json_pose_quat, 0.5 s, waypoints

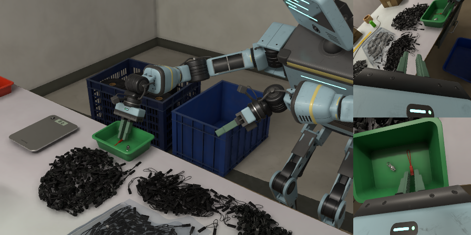R 693 -527 21, 49 7 -87, 16 -99 1, 13. L 597 -142 157, 66 -54 -52, -75 -45 -49, 21. Camera 1502 514 865, -63 -59 -51, -68 73 -1
{"right": {"position": [0.693, -0.527, 0.021], "rotation": [0.018, -0.963, -0.078, -0.257], "gripper": 0.013}, "left": {"position": [0.597, -0.142, 0.157], "rotation": [0.018, 0.695, -0.526, 0.490], "gripper": 0.021}}

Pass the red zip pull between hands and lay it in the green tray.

{"right": {"gripper": 0.018}}
